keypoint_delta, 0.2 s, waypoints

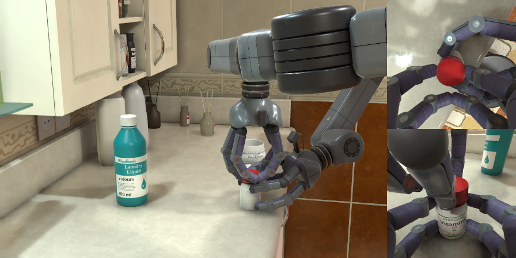R 130 424 1078, -88 30 -37, -39 0 92, 34, tips 22 -26 175, 22 27 175, -22 28 175, -22 -28 175. L 130 373 1056, 0 100 0, 98 0 19, 34, tips 22 25 175, 22 -28 176, -22 -6 170, -22 7 170. Camera 1340, 0 24 97, 100 1 0

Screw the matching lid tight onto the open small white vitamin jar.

R500500500495500513506500487t499532484i502457480m502455478r501546475 L495500499485500486513500514t500466483i500549474m500529482r500471483
